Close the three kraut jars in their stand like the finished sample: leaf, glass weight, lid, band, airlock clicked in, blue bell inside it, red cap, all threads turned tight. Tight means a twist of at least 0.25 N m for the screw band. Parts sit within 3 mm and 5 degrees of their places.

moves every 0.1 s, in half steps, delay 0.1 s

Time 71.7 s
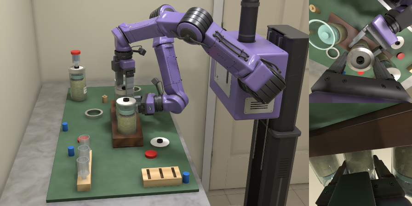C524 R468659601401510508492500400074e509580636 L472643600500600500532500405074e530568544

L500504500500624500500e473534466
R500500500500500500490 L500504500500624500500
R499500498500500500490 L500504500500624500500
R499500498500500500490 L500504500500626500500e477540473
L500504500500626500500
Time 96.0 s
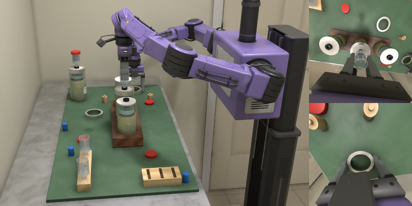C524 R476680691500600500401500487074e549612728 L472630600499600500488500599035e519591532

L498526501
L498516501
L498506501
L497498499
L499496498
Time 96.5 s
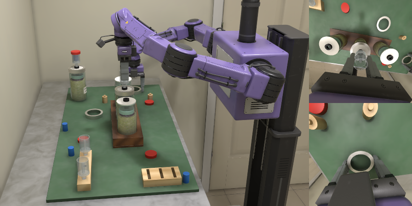C524 R475681691500600500401500487074e549612728 L472630600500600500488500599035e519590533

L499494498
L500492500
hold
hold
L502494499
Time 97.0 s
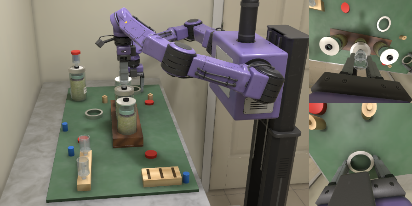C524 R475681691500600500401500487074e549612728 L471630600500600499488501599035e519590533

hold
L502494499500500500517
hold
hold
hold
hold
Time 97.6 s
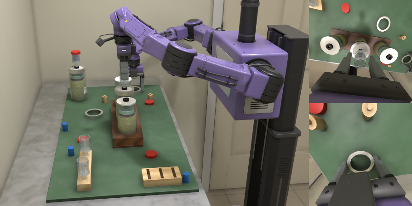C524 R475681691500600500401500487074e549612728 L472629600500600500488500599052e519589533

hold
L500498500
L500484500
L500464500501500502500
L501444502502500504500e508476507
L505432506502502510500e511472504
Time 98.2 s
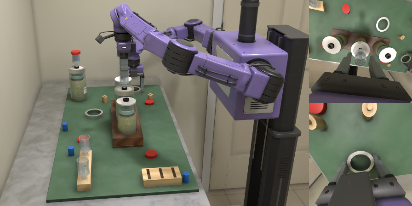C524 R475681691500600500401500487074e549612728 L472624600499600500488500599052e520586534

L519432527505506524500
R500496500 L537442551506508541540
R500480496500492500500 L545474569507510554540
R499460487500480500500 L545508574509512562521e501500482
R496434467498454501500 L536542567508514565500e491522486
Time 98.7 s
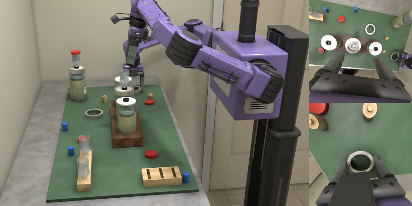C524 R475676690500600500402500479074e549611728 L480615613463593506496492600094e522581531

R493416446500430500500 L525560559508514565500e488530492
R490410430500412500500 L510572546505512564500e487530501
R492416425502404499500 L502576539505512564500e488530508
R492424425500400500500 L497578532504510566500e488532517
R492430425500398500500 L495580527502510567500e487534530
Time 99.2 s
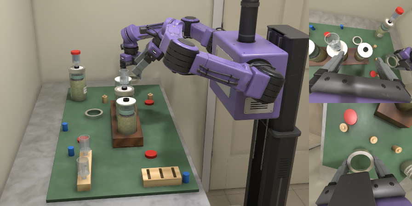C524 R473657674500600500440500420074e542607725 L481632623423562513510491599094e520588532

R492436425499400498500e448482473 L490584522500508566500e487538543
R491438427499400498500 L486588517500508566500e488544554
R492442426499400498500 L483592515501506564500e490556564
R492442425500398500500 L481590511500506557500e493566565
R490444421500398500500 L478574510500504544500
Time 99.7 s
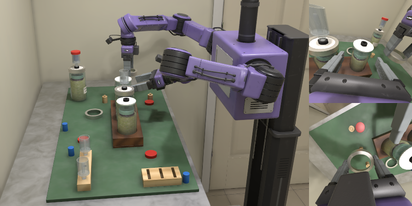C524 R472645659500600500508500400074e530602718 L478651627404523518517497598094e517599544

R490442416498400501500 L472552506500502529500
R489446410498400501500 L457530507
R489448406498402501500 L444514508
R489460406500410500500e441490435 L443506511498500501500
R490478412500422500500 L451504509
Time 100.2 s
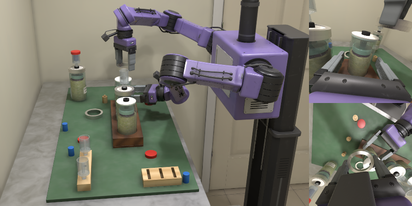C524 R469632639500600500576500435074e517597705 L468658629402510518518500598094e517603551

R493502433500442500500 L469502505
R496518458498462501500 L486500502
R498520481498480501500
R499512494498490501500
hold
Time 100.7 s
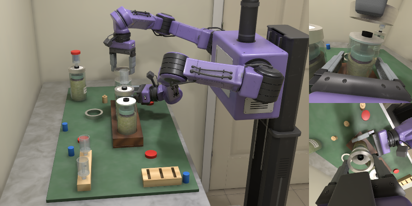C524 R468634629500600500592500461074e511599698 L465659630402511518519501598094e518603552

hold
hold
R500508500
R499518498
R499528498
R499532498
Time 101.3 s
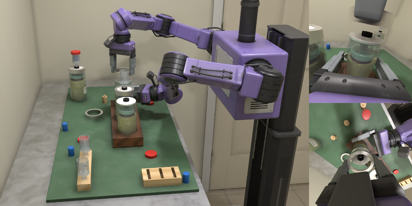C524 R468637629500600500592500462074e511601699 L465659630402511518519501598094e518603552

R500530500
R502526499
R500520500
R500520500
R500520500
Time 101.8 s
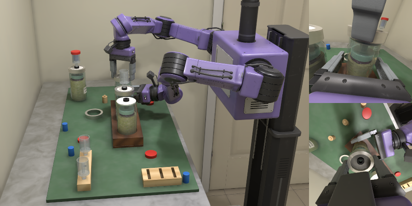C524 R468642629501600500592499462074e511603699 L465658630402510518519500598094e518603552

hold
hold
hold
hold
R498508501504524498500 L497500499500500500492
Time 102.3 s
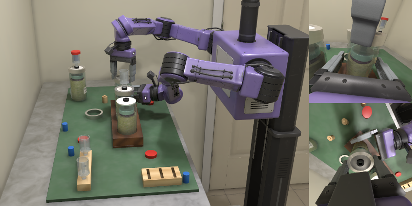C524 R468643629499600499592500461074e511604700 L465658630402511518519501598094e518603552

R498508501502550499500e498496496 L497500499500500500486
R498508501501584497500
R499510503501606497500 L498502501500500500497
R499508503502620499500
R501508502502624499500e506468499 L500500500500500500496
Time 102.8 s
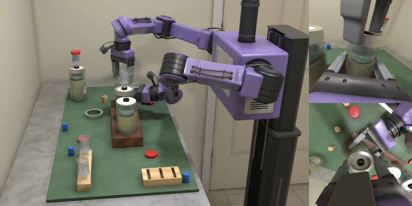C524 R468643629499600499560500420074e512599700 L465659630402510518519501598077e518603552

R500506500501626497500e506470499
R500506500499626498500 L500500500500500500493
R500506500499626498500e505472497
R500506500499626498500 L500500500500500500490
R500506500499626498500 L500500500500500500490
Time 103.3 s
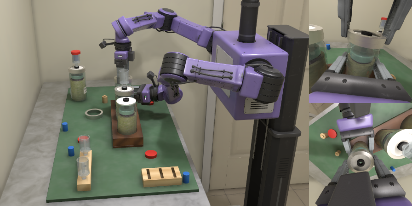C524 R468643629499600501466500406074e514592699 L465659630402510518518501598074e518603552

R500506500497626499500e506474495 L500500500500500500490
R499506498497626499500
R499506498497626499500
R499506498497626499500e510468493
R499506498498626501500
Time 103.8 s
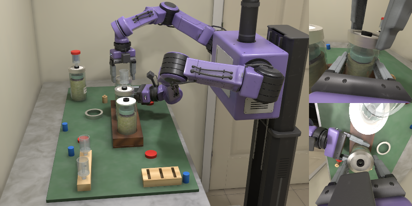C524 R468643629500600501403500476074e516584698 L465659630402510518518501598074e518603552

R499506498498626501500e510472493
R499506498498626501500
R499506498498626501500e510468489
R499506498498626501500
R499506498498626501500e512464483
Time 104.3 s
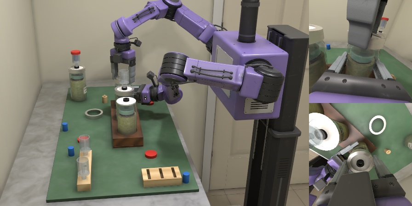C524 R469644629500600500433500575074e518577695 L465659629402510518518501598074e518603552

R497506499500626500500
R497506499500626500500e514464478
R497506499501626502500
R497506499501628502500e516462473
R497506499500624500500
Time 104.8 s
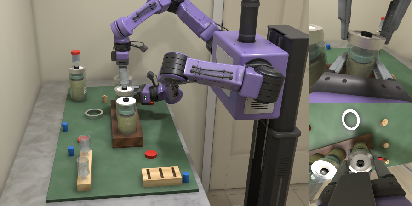C524 R469644629500600500526500597074e522567690 L465659629402510518518500598074e518603552

R497504499500606500500
R497502499501582502513e512472474
R498502501501550502500
R498502501
R500500500500506500500
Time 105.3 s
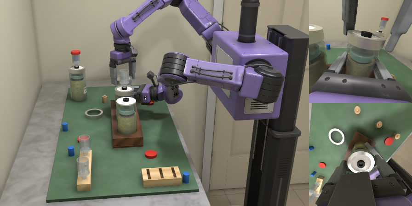C524 R468644629500600500574500568087e524562685 L465659629402510518518501598074e518603552

R500498500
hold
hold
R500500500500476500500
R500500500500450500500
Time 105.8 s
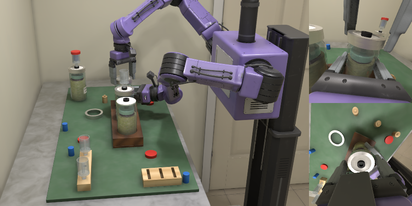C524 R468644629500600500572500569087e524562685 L465659629402510518518501598074e518603552

R500500500500416500500e486530526
R500500500500392500500
R500500500500378500500e480544533
R500500500500374500500
R500500500500374500500e482546528
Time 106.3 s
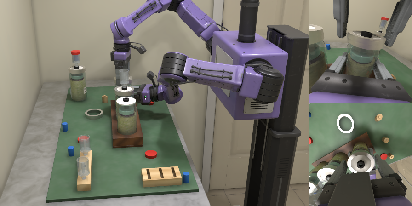C524 R468644629500600500498500600087e521570692 L465659629402510518518501598074e518603552

R500500500500374500500
R500500500500374500500
R502500499500374500500e486540517
R502500499500372500500
R502500499500372500500e487542515
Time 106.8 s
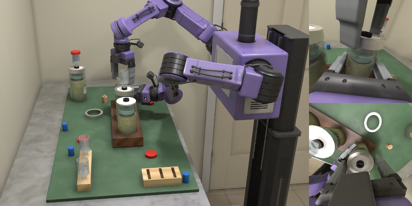C524 R468644629500600500415500552087e517580696 L465659629402510518518501598074e518603552

R500500500500372500500
R500500500500378500500
R500500500500396500500e491530509
R500500500500420500500
R500502500500452500500
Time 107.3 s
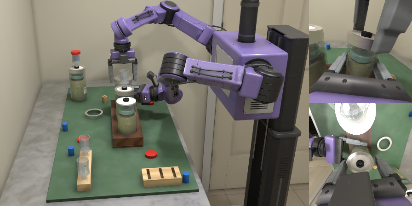C524 R468644629500600500407500462087e515587699 L465659629402510518518501598074e518603552

hold
hold
R500498500500500500493
hold
hold
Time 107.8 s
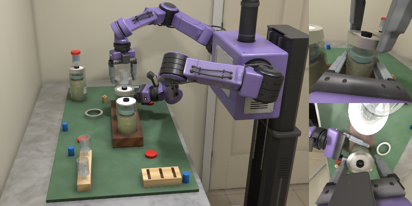C524 R468644629500600500409500458080e515588699 L465659629402510518518501598074e518603552

hold
R502500499500500500460
R502500499500500500460
R499500498500500500490
R499500498500500500490
R499500498500504500490
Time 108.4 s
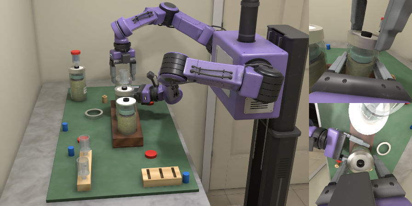C524 R468644629500600500409500458074e515588699 L465659629402510518518500598074e518603552

R499500498500524500500
R499500498500548500500
R499502498500578500500e507480497
R500502500500598500500
R500502500500612500500e508476494
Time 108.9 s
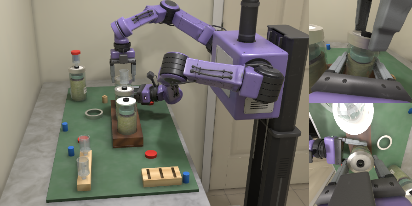C524 R468644629500600500400500499074e516584698 L465659629402510518518500598074e518603552

R499502498500614500500
R499502498500614500500
R499502498500614500500e511466486
R499502498500614500500
R497502499500614500500e510468484
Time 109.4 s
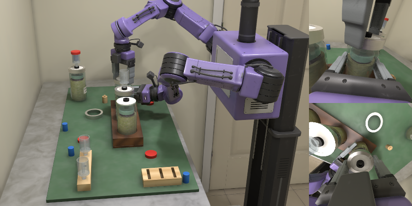C524 R468644629500600500437500578074e518577695 L465659629402510518518500598074e518603552

R497502499500614500500
R497502499500616500500e513464481
R499502498500616500500
R500502500500614500500e515464475
R498502501500614500500
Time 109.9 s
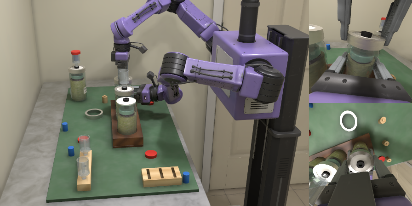C524 R468644629500600500522500597074e521568690 L465659629402510518518501598074e518603552

R498502501500610500500e515464471
R498500501500598500500
R498500501500580500500
R498500501500560500500e509482481
R498500501500544500500
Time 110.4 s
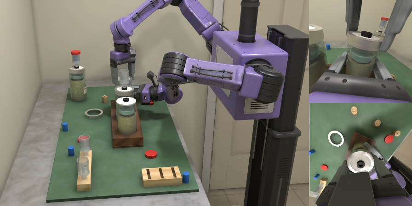C524 R468644629500600500583500555074e525561684 L465659629402510518518501598074e518603552

R498500501500526500500
hold
hold
hold
R500500500500518500500
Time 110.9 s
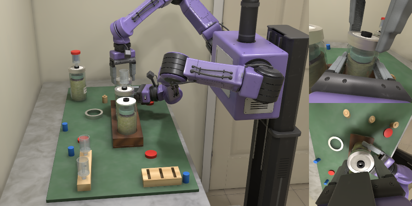C524 R468644629500600500588500548074e525560683 L465659630402510518519501598074e518603552

R500500500500534500500
R500500500500532500500
hold
R500500500500504500500
hold
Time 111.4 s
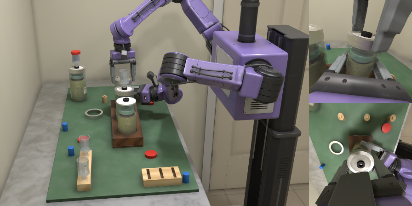C524 R468644629500600500594500533074e526558681 L465659630402510518519501598074e518603552

hold
R498500501500520500500e500498496
R498500501500536500500
R498500501500534500500
R500500500
hold
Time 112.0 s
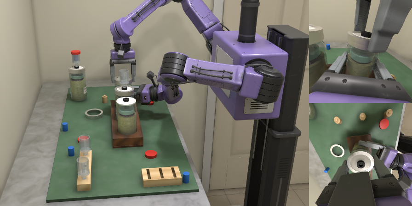C524 R468644629500600500599500517074e527557679 L465659630402510518519501598074e518603552

hold
R500500500500520500500
R500500500500536500500e504490485
R500500500500534500500
R500500500
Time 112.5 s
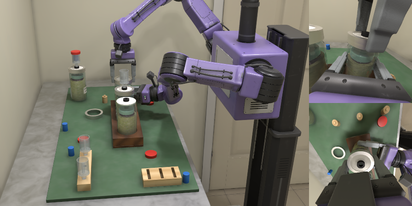C524 R468644629500600500600500504074e528556678 L465659630403510520520500598073e518602551

hold
R500500500500508500500
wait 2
R500500500500496500500
R500500500500482500500
R500500500500462500500
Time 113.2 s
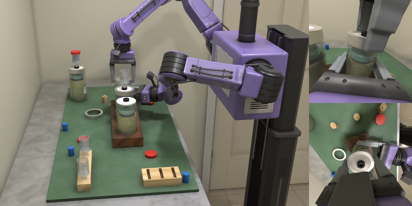C524 R468644629500600500600500503074e528556678 L465659630403510520520500598073e518603552

R500500500500440500500e488522527
R500500500500412500500 L498500501500504500500
R500500500500392500500e479540545
R500500500500380500500
R500500500500378500500e477544541
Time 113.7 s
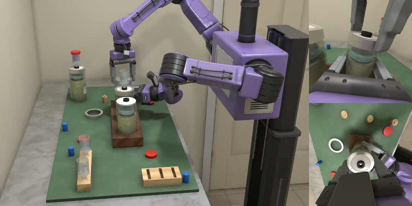C524 R468644629500600500574500567074e524562685 L465659630402510518518500598073e518603552

R500500500500378500500
R499500498500378500500e480546533
R499500498500376500500
R499500498500376500500e482544528
R500500500500376500500
